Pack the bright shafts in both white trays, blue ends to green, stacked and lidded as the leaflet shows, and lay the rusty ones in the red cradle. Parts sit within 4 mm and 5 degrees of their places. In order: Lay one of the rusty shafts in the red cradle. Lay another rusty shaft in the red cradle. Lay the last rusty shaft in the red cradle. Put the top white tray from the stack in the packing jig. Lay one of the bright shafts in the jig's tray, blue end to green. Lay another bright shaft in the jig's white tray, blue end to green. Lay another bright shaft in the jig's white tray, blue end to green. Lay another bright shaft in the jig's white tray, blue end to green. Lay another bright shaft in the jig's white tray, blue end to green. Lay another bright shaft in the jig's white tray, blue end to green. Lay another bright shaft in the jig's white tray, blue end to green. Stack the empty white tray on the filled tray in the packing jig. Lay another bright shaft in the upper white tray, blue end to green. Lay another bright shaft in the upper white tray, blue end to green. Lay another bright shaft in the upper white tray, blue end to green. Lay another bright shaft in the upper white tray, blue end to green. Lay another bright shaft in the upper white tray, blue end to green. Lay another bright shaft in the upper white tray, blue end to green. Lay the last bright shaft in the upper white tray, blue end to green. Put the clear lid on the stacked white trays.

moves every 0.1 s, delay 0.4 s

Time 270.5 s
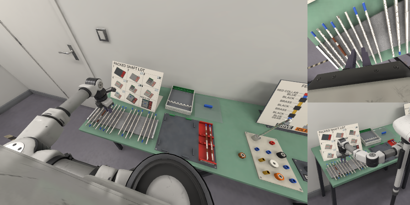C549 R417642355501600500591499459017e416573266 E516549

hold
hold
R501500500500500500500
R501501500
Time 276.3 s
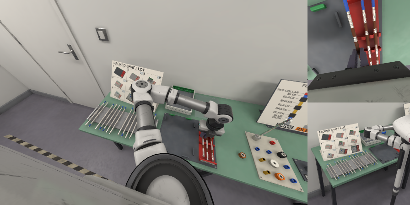C549 R574647311501600501596500472009e487579334 E516549

R500512502
R500515502
R500514501
R500511500
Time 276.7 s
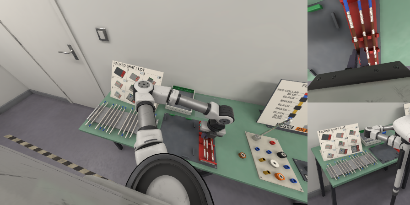C549 R575647311501600501596499472009e487579334 E516549

R500508500500501500510
R500505500500501500505
R500502500500500500500
hold
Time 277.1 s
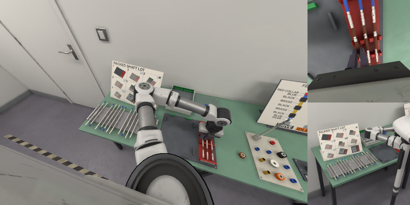C549 R575654311501600501596499472009e488582334 E516549

hold
hold
hold
hold
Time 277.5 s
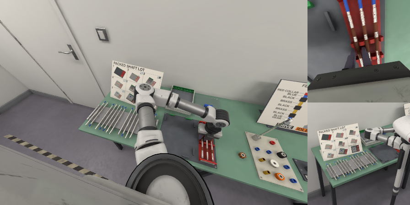C549 R575655311501600501596499471014e488583334 E516549

R500490500
R500478502500500500504
R500470514e493486500
R500468527e493486498
R501471539e493487499
R502476546500501500500
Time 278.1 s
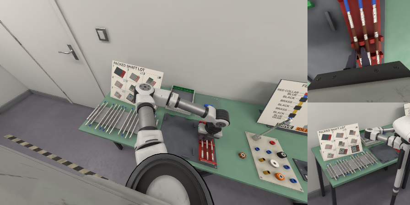C549 R575653311501600501596499472014e487580334 E516549

R502483550500502500500
R502485553
R502489553500501500500
R502491553500501500500
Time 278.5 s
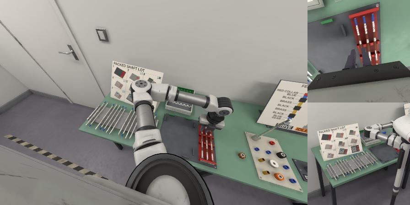C549 R575641324501600501596499471018e485576334 E516549

R502494553
R502495554501502500500
R502498554
R502500554
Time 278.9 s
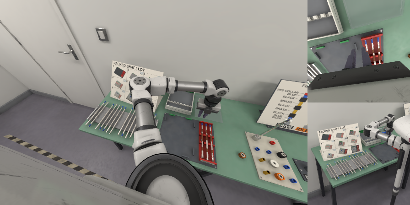C549 R576635345501600500595499469018e486573334 E516549

R502504551501501500500
R502508547
R502513535
R501515522
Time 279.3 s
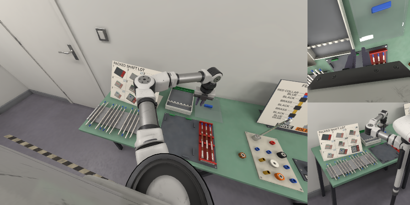C549 R576633367501600500595499467018e493572335 E516549

R501510510
hold
hold
hold
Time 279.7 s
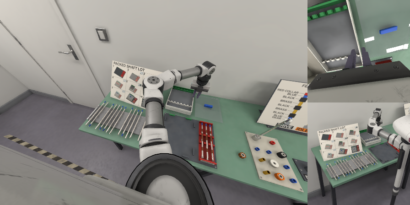C549 R577637384501600500594499467018e501575336 E516549

R500509499500501500500
R501518499
R501523499
R500522499
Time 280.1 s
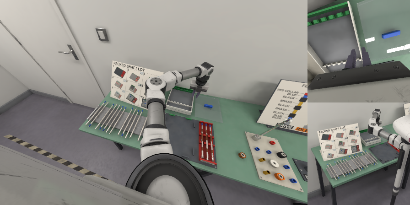C549 R577638385501600500594499467018e501575336 E516549

R500519500
R500515500
R500511500
R500507500
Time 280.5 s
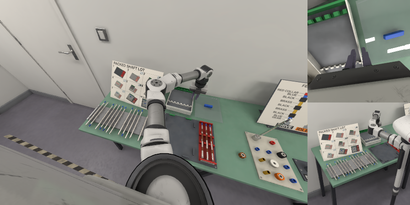C549 R577645385501600500594499466018e501579336 E516549

hold
hold
R500500500500500500482
hold
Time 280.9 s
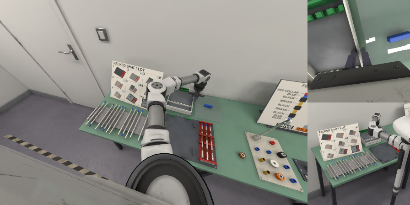C549 R577651385501600500594499466018e502582335 E516549

hold
hold
hold
hold
hold
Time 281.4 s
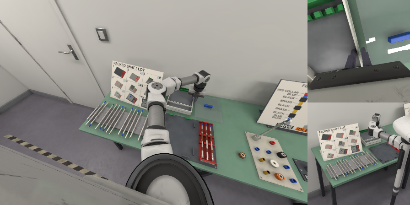C549 R578652385501600500594499466006e502582335 E516549

hold
R500492500
R499484499
R497477492
R496476483
R494482470e477493498
R491490461500499501500
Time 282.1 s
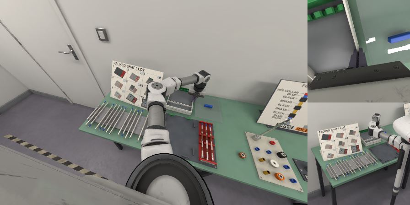C549 R578650385501600500594499466004e501580335 E516549

R490497456
R489499455500499501500
R489501455499499501500
R490502455499499501500
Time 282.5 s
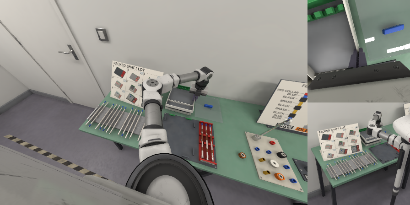C549 R575642376501600501594499466004e492578335 E516549

R490503455500499501500
R490504455500499501500
R490505455
R490506455499499501500
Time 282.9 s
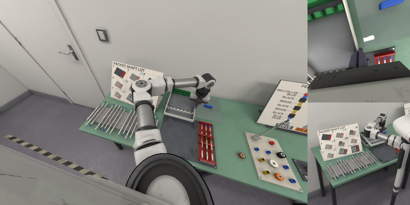C549 R571642358501600501595499468004e483577333 E516549

R490507455500498501500
R490508456e490508497
R491509458e495508498
R492510462499499501500
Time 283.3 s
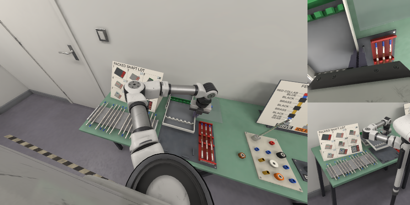C549 R567644340501600501595500469004e476577331 E516549

R493510471
R495510480
R498507490
R499503496
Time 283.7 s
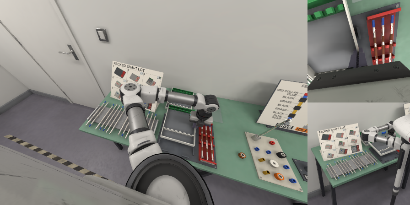C549 R563647322500600501596500471004e473579330 E516549

hold
hold
R500502500
R500505500501501501500
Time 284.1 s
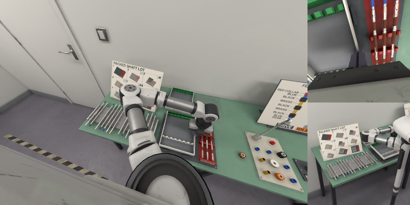C549 R562650315500600500596500472004e473581330 E516549

R500508500
R500508501
R499507500
R500506500
R500504500
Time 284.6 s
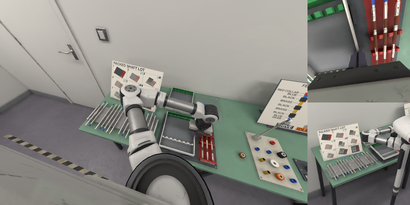C549 R562652315500600501596500471004e474582330 E516549

R500504500
hold
hold
hold
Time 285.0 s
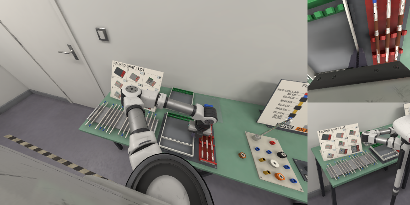C549 R562655315499600501596501471004e474583331 E516549

hold
R501501499500500498510
hold
hold
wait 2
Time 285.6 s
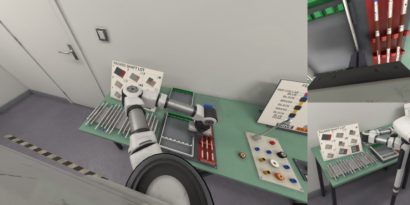C549 R561656315498600501596502471004e474583330 E516549

hold
hold
hold
hold
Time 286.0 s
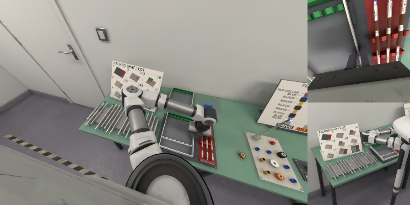C549 R562656315499600501596501471014e474583330 E516549

R500499500500500500486
hold
hold
hold
hold
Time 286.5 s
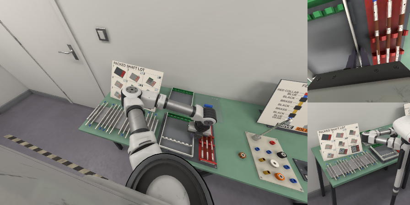C549 R562656315500600501596500471014e474583330 E516549

hold
R500500500
R500499500
R500497500
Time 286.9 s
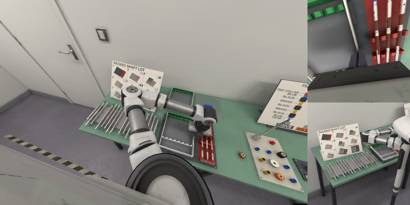C549 R562655315499600501596501471004e474583330 E516549

R500496500500499499500
R500496501
R500497501
hold
hold
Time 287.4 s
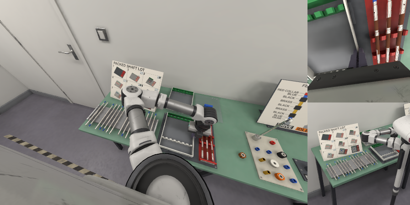C549 R562655315499600501596501471004e474583330 E516549

hold
hold
R501500500
R501502500
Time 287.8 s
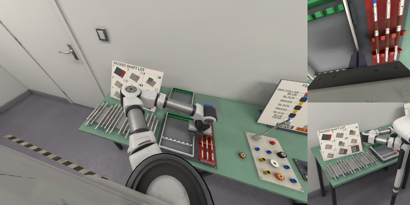C549 R562654315500600501596500472004e473583330 E516549

R500504500
R500504500
R500503500
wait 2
R499501500500500500510
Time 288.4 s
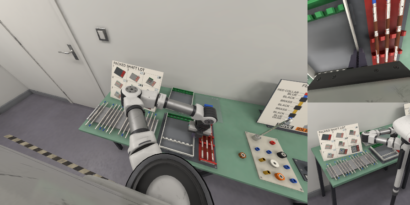C549 R562655315500600501596500472004e474583330 E516549

hold
hold
hold
hold
hold
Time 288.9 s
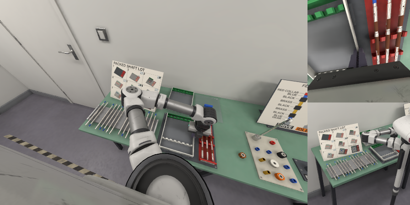C549 R562656315500600501596500472004e474583330 E516549

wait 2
R500489500
R497477501
R483470504
R468471507
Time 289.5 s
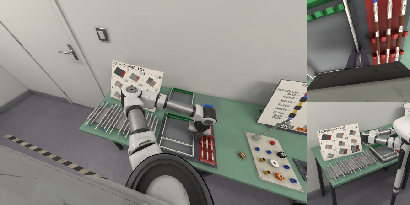C549 R562656315500600501596500472014e474583330 E516549

R456476510e452485477
R451482511
R448488512499499501500
R446492512
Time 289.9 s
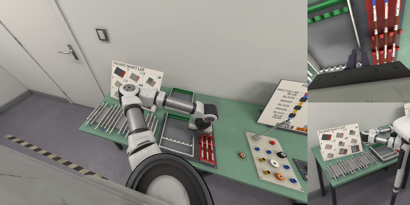C549 R557647316500600501596500472014e466577327 E516549

R446495513e452496457
R446497513499500500500e456499454
R446500513
R446503513
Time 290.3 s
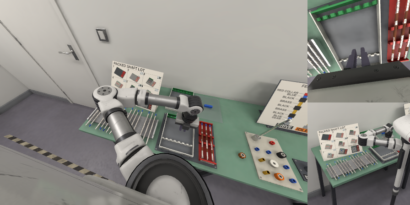C549 R537640321500600501596500472014e444573313 E516549

R448507512
R453510511
R465514508
R478516505
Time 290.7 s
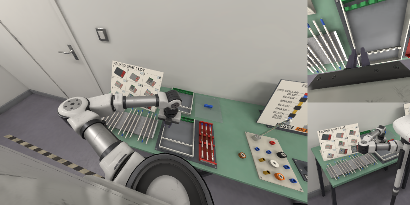C549 R515639326500600500596500472014e428572294 E516549

R490511502
hold
hold
hold
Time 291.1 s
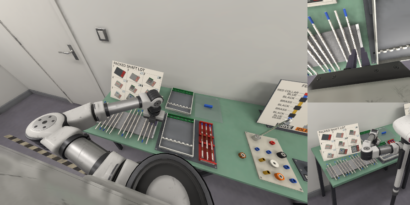C549 R497644330500600500596500472014e421573282 E516549

R501508501
R501516501
R500520500
R500519500
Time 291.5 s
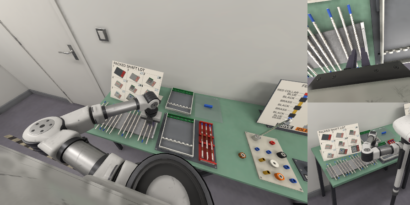C549 R496646331500600500596500472014e421574281 E516549

R500515500
R500510500
Re501506500
hold
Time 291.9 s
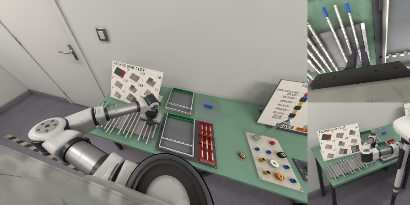C549 R496653331500600500596500472014e421577282 E516549

R500500500
R500501500500499500486
hold
hold
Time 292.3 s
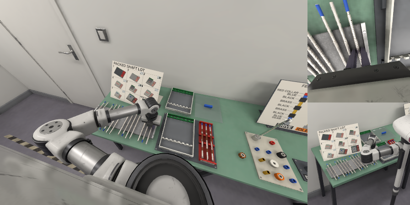C549 R496656331500600500596500472014e421580282 E516549

hold
hold
hold
hold
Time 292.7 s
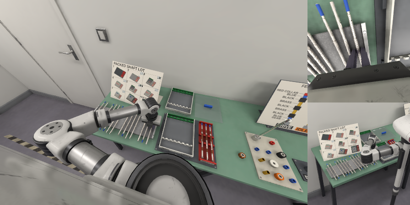C549 R496656331500600500596500473010e421580282 E516549

hold
R500490500
R503480499
R515472496
R529472493
R540477491
R546483490
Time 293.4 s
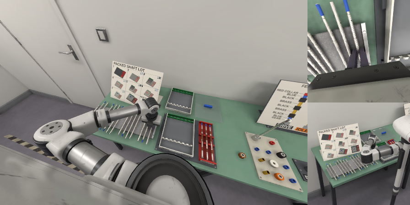C549 R496653331500600500596500473009e421578282 E516549

R550489489500501500500
R551493488
R551496488
R551498488e540507542
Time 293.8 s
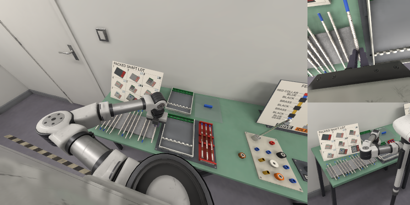C549 R508643328500600500596500473009e428574294 E516549

R551501489e544508539
R551504489
R548509489
R543512490
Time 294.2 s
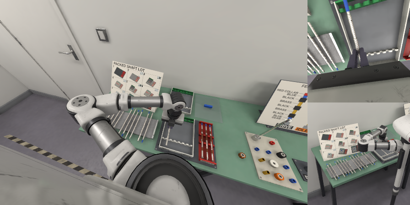C549 R530640323499600500596501472009e443575312 E516549

R531515493500501499500
R519515495
R508510498
hold
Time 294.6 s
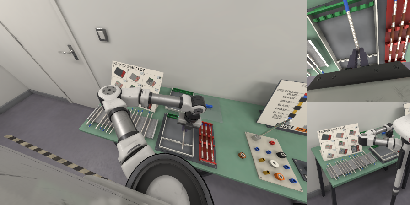C549 R550643318499600500596501472009e462577326 E516549

hold
hold
R500505500
R499511501
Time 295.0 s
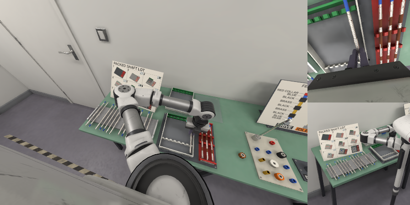C549 R557648316500600500596500472009e468580328 E516549

R499515501
R499514500
R500511500
R500508500500500500510
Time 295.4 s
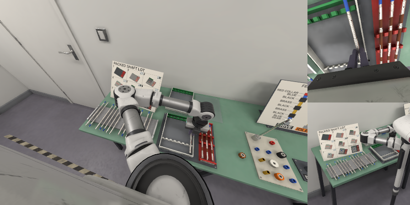C549 R557650317500600500596500472009e468581328 E516549

R500504500500500500503
R500502500
hold
hold
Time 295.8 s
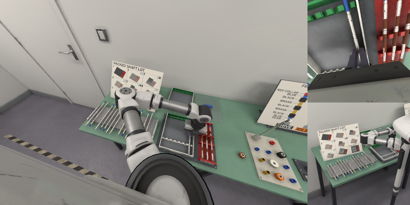C549 R557655317500600500596500472009e468583328 E516549

hold
hold
hold
R499489500500500500505
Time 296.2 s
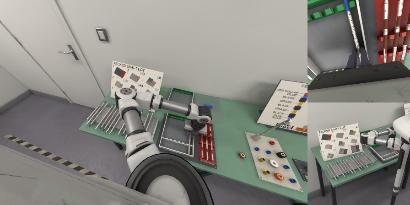C549 R557656317500600500596500472012e468584328 E516549

R496477501
R483470504
R468471507e463486482
R455477511
R449483512
R446489513
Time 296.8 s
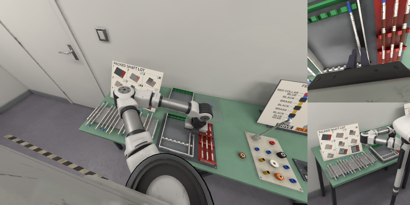C549 R554648317500600500596500471012e464579327 E516549

R445492513
R445495513
R445498513e462498453
R446501513
